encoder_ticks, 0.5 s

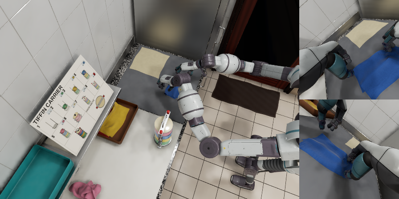R joints 58 35 -28 103 27 -68 23, 825 -226 27, 20 1 -98, 97 16 20, 39, tips 21 29 153, 30 88 155, 6 88 155. L joints 86 16 -54 81 33 -77 36, 890 -41 74, 0 -1 -100, -98 22 -1, 30, tips 22 -33 154, 29 -83 155, 6 -84 155. Torso joints 445. Base. Camera 629 892 1519, 20 -47 -86, -92 -39 0
2709,2448,1728,3218,2357,1278,2315,39,21,29,153,30,88,155,6,88,155,3023,2227,1431,2966,2423,1170,2459,30,22,-33,154,29,-83,155,6,-84,155,445,0,0,2048

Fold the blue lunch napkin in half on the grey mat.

2719,2448,1726,3218,2365,1259,2312,54,22,16,154,30,87,155,6,88,155,3024,2227,1431,2966,2423,1170,2459,30,22,-33,154,29,-84,155,6,-84,155,444,0,0,2048
